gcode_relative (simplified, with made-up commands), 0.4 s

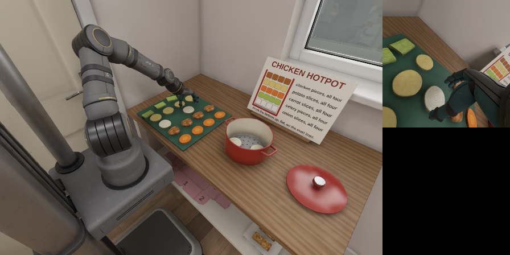R 502 186 48, 0 0 -100, 97 -24 0, 66, tips 12 0 105, 18 79 106, 3 79 105. Base. Camera -33 -431 625, 49 56 -67, 72 -69 -4

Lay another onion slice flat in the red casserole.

G91 G1 X-0.1 Y0.5 Z-19.7 A0.0 B0.0 C0.0 S66.8
